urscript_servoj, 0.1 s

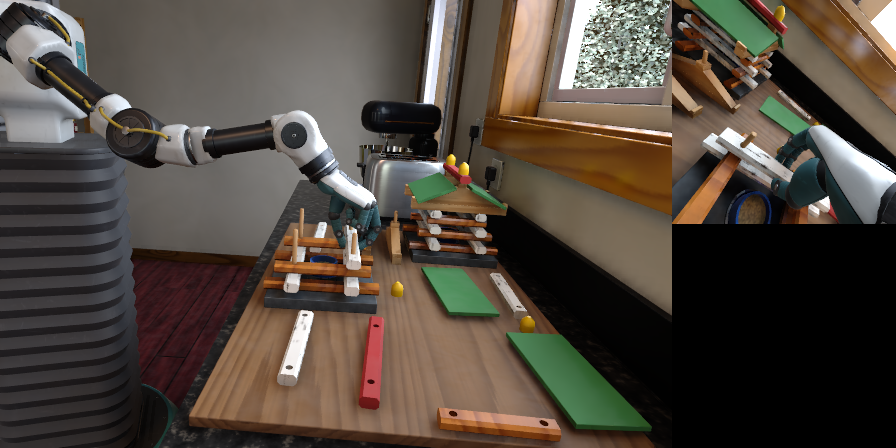R joints 46 32 53 23 -64 -2, 606 -548 106, 3 -2 -100, 95 -30 3, 19, tips 15 30 124, 24 63 125, 7 63 125, -10 43 56, -21 39 54. Torso joints 460. Base. Camera 329 -1282 366, 30 91 -28, 95 -29 6
servoj([0.8010, 0.5562, 0.9242, 0.3941, -1.1102, -0.0279])
rq_move(206)
set_thumb([0.015, 0.030, 0.124])
set_index([0.024, 0.063, 0.125])
set_middle([0.007, 0.063, 0.125])
set_ring([-0.010, 0.043, 0.056])
set_little([-0.021, 0.039, 0.054])
set_torso([0.460])
set_base([0.000, 0.000, 0.0000])

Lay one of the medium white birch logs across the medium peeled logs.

servoj([0.7952, 0.5514, 0.9074, 0.3929, -1.0856, -0.0320])
rq_move(245)
set_thumb([0.017, 0.052, 0.116])
set_index([0.022, 0.053, 0.122])
set_middle([0.006, 0.052, 0.121])
set_ring([-0.010, 0.042, 0.056])
set_little([-0.021, 0.039, 0.053])
